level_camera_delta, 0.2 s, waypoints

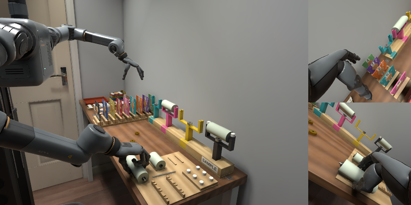R -59 448 644, 23 97 12, 86 -26 43, 38, tips 17 18 123, 26 73 125, 6 73 124, -13 40 64. L -135 224 1285, 0 100 0, -99 0 -16, 96, tips 17 13 122, 29 -106 123, 6 -107 125, -18 -107 121. Base. Camera 476, 0 29 96, 100 -2 0

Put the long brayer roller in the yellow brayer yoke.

R500496501500500500485t502520496i499489498m500489497r500500498 L500500500 B500500500
